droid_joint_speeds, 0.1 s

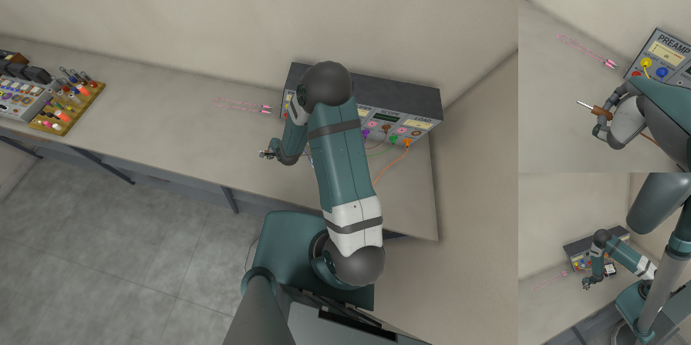R joints -30 53 124 -37 30, 465 270 938, -5 32 -95, 99 12 -1, 2, tips 19 34 106, 19 57 107, 6 45 63. Torso joints 827. Base. Camera -2 189 1756, 40 11 -91, 26 -96 0

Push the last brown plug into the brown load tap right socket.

[0.16, -0.58, 0.17, 0.42, 0.18, 1.00, 0.000, 0.000, 0.000, 0.000, 0.000, 0.000, 0.000, 0.000, 0.000, 0.000, 0.000, 0.000, 0.00]
